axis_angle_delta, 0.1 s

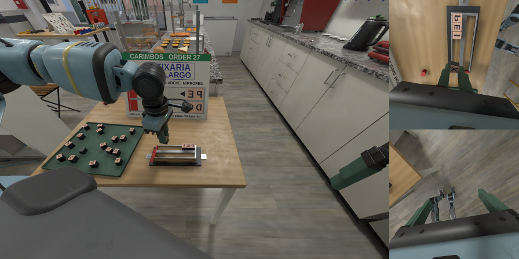R 400 -220 214, 0 0 -100, 0 -100 0, 110. L 445 256 92, 0 1 -100, -98 -20 0, 19. Base. Camera 211 33 440, 64 29 -71, 41 -91 0

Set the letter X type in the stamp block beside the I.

right position: 0.0 0.0 0.0
left position: 1.1 -3.5 0.0; rotation: -0.05 -0.02 1.00 10.0; gripper: 1.3
base: 0.0 0.0 0.0
